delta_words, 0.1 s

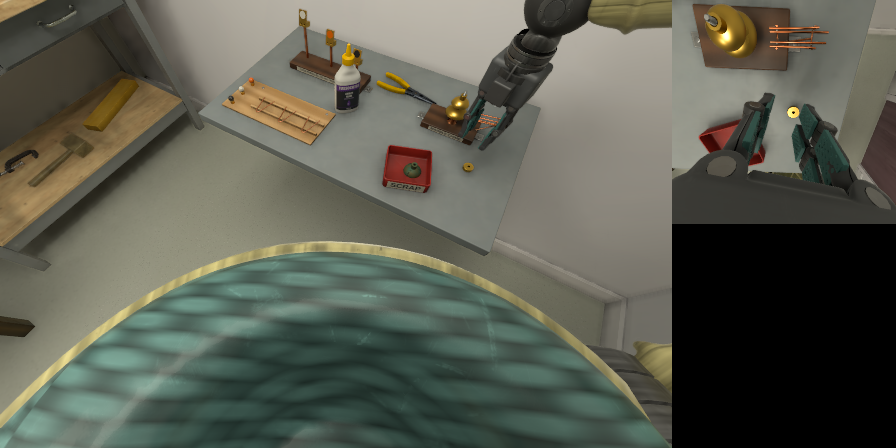R 295 412 428, 0 100 1, 71 1 -70, 36. Base. Camera 505, 0 89 46, 100 0 0

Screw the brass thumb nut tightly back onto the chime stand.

R right 3 down 17 near 17 tipnear 1 ccw 8 B500500500
